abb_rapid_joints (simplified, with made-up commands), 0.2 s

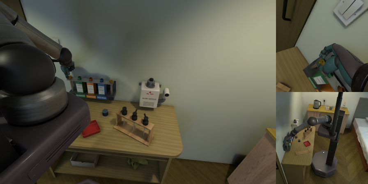R joints -72 69 -47 101 -37 -40 67, 504 369 213, 13 11 -99, 71 69 17, 26, tips 16 27 123, 23 68 124, 6 68 124, -10 40 65, -21 39 59. Torso joints 779. Base. Camera -127 -327 676, 79 25 -55, 35 -93 8
MoveAbsJ [-71.8,69.1,-46.5,100.9,-37.5,-40.1,67.4], v10, fine, tool0;
g_MoveTo 26.0;
Set_thumb [15.6,27.4,123.0];
Set_index [23.4,68.4,124.5];
Set_middle [6.4,68.3,124.2];
Set_ring [-9.7,40.2,64.9];
Set_little [-21.3,39.0,58.8];
Set_torso [779.1];
Set_base [0.0,0.0,0.0];

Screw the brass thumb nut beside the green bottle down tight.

MoveAbsJ [-63.7,68.7,-45.4,93.4,-58.1,-46.1,71.5], v200, fine, tool0;
g_MoveTo 32.2;
Set_thumb [14.5,22.5,124.1];
Set_index [23.5,71.7,125.6];
Set_middle [6.4,71.5,125.4];
Set_ring [-9.8,40.2,65.9];
Set_little [-21.3,39.3,59.7];
Set_base [0.0,0.1,0.0];
